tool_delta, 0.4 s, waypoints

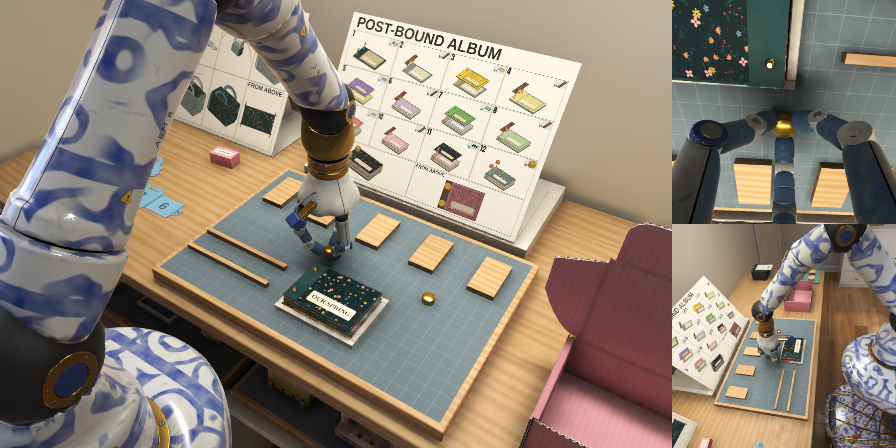R -11 606 688, 0 100 0, -50 0 87, 15, tips 0 -16 147, 14 8 146, -13 8 146. Base. Camera 658, 0 63 78, 100 0 0

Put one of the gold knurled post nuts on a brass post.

R506497473501500423486t500506497i492495496m508495496 B500500500
